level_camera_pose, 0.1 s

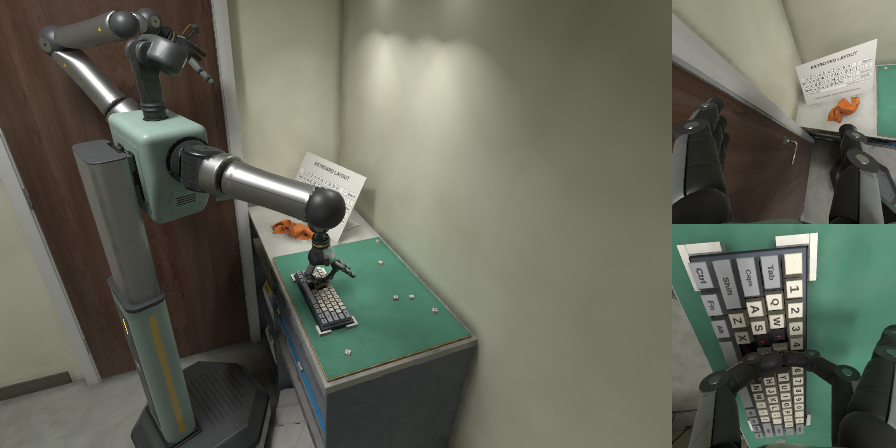R -29 821 1077, 5 100 1, 93 -5 36, 0, tips 0 -11 129, 23 103 129, 0 6 131, -23 102 129. L -467 197 1484, 45 64 62, 47 41 -78, 126, tips 0 76 145, 23 -74 147, 0 -74 147, -23 -74 147. Base. Camera 871, 1 48 88, 100 -2 0
R493705519505600501593495536000t500500500i500500500m500500500r500500500 L383549621545564562547541422126t500500500i500500500m500500500r500500500 B500500500

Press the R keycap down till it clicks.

R493706519t500503500m500498500
